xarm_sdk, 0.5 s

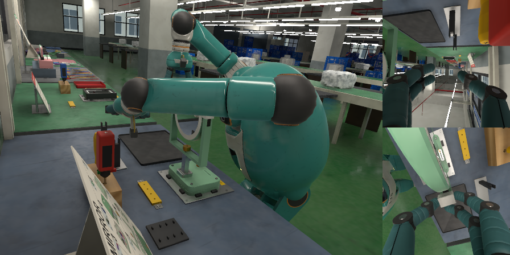R 373 24 300, 1 0 -100, 100 7 1, 14, tips 0 -19 145, 12 20 147, -12 4 146. L 534 155 265, 13 -90 -42, 99 14 2, 40, tips 0 29 145, 12 -28 147, -12 -28 147. Base. Camera 499 920 483, -20 -93 -31, -98 18 9
right.set_servo_cartesian([372.7, 24.5, 300.4, 179.5, 0.1, 94.3])
right.set_gripper_position(92)
right.move_thumb(0.0, -19.0, 145.2)
right.move_index(11.5, 19.9, 146.6)
right.move_middle(-11.5, 3.5, 145.5)
left.set_servo_cartesian([534.1, 154.7, 265.3, 177.9, 65.0, 96.1])
left.set_gripper_position(270)
left.move_thumb(0.0, 29.1, 145.3)
left.move_index(11.5, -28.0, 146.7)
left.move_middle(-11.5, -27.9, 146.6)
base.move(0.0, 0.0, 0.0)

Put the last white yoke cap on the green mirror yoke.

right.set_servo_cartesian([372.6, 24.5, 292.2, 179.5, 0.1, 94.3])
right.set_gripper_position(1)
right.move_thumb(0.0, -8.7, 141.5)
right.move_index(11.5, 6.5, 142.1)
right.move_middle(-11.5, 1.5, 144.8)
left.set_gripper_position(268)
left.move_thumb(0.0, 29.2, 145.3)
left.move_index(11.5, -28.1, 146.6)
left.move_middle(-11.5, -27.5, 146.5)
